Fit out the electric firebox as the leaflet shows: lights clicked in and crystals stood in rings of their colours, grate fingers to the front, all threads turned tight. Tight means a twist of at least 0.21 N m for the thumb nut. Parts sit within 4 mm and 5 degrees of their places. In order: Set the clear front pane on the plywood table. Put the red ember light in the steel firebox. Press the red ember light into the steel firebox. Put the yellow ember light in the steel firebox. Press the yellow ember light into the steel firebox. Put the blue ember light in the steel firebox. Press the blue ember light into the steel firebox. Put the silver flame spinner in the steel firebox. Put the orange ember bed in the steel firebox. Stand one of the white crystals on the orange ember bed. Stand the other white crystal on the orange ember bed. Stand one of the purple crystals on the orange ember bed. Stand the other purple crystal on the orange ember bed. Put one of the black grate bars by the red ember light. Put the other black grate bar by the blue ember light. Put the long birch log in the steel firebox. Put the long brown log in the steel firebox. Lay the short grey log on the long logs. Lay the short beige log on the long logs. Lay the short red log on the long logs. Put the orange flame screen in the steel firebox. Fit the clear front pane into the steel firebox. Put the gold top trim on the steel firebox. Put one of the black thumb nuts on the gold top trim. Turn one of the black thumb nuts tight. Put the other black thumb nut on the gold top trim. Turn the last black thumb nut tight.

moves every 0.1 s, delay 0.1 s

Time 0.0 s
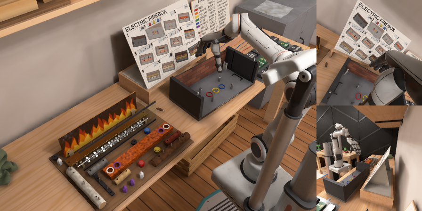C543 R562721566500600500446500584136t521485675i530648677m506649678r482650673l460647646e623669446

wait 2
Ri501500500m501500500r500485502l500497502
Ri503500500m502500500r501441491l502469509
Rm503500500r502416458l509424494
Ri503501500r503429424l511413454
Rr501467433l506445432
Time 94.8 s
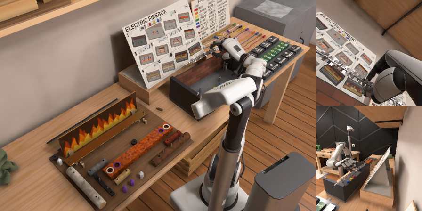C543 R580748632445555563465417542007t520548677i522588678m509564589r486561579l468560572e593703493

Re498514496
Re498514496
Re498514496
R499498499e498514497
Re499513497
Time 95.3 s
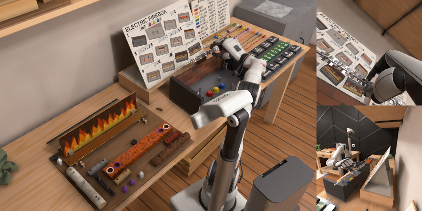C543 R580748632445555563465417543007t520548677i522588678m509564589r486561579l468560572e592711490

Re499511497
R500499498
Re500505499
hold
hold
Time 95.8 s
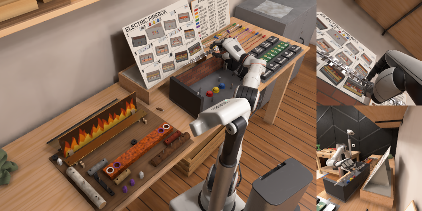C543 R580748632445555563465417543007t520548677i522588678m509564589r486561579l468560572e591715489

hold
hold
R499497498
R495488492
R489481484
R481488473t501514496l501500500
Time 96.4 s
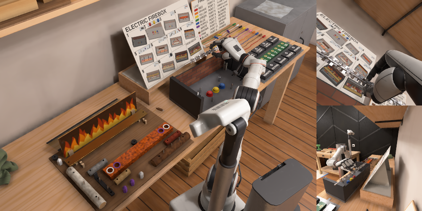C543 R579747631445555563465417543007t520548677i522588678m509564589r486561579l468560572e590714488

R476503467
R479512470
R486514480
R492517489
R495517494
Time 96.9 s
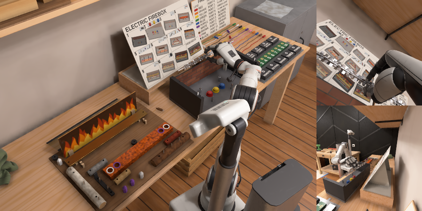C543 R570748617446555564465416542007t519548676i522588678m509564589r486561579l468560572e584704476

R498512497
hold
R500499498
hold
hold
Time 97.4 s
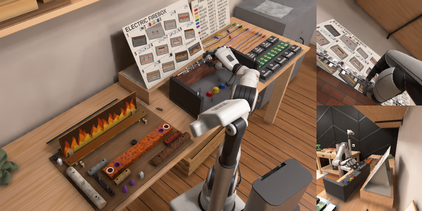C543 R568754616445555563465417542007t519548676i522588678m509564589r486561579l468560572e584704477

hold
R500498499
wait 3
R500510499500500501500
R499522499499500502500
R499528500
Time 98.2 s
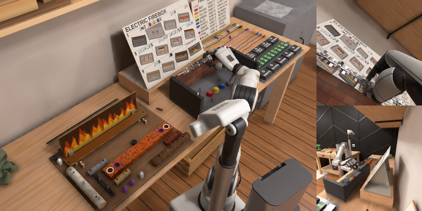C543 R569755616445555563465417543007t519548676i522588678m509564589r486561579l468560572e585705478

R499529499
R500528499
R500528499
R500524499
R500518499
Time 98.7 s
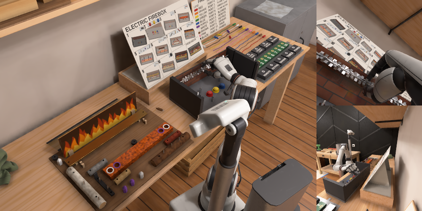C543 R568771616444555562466416543007t519548676i522588678m509564589r486561579l468560572e587710484

R500513499
R500509499
hold
hold
R499499498
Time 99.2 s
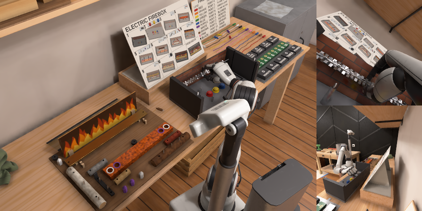C543 R569779616444555562466416543007t519548676i522588678m509564589r486561579l468560572e588712487

hold
hold
R500499499
R500501499
R500502499
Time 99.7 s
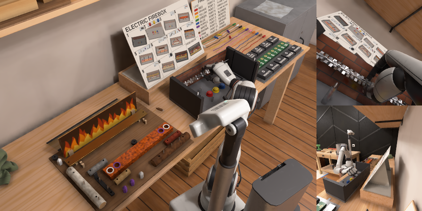C543 R568779616444555562466417543007t519548676i522588678m509564589r486561579l468560572e588712487

R500502499
R500502499
R500502499
R499501498
R499501498
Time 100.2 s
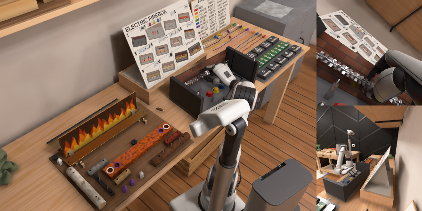C543 R569781616444555562466417543007t519548676i522588678m509564589r486561579l468560572e589713487

R499502499
R500503499
R500502499
R500502499
R500502499
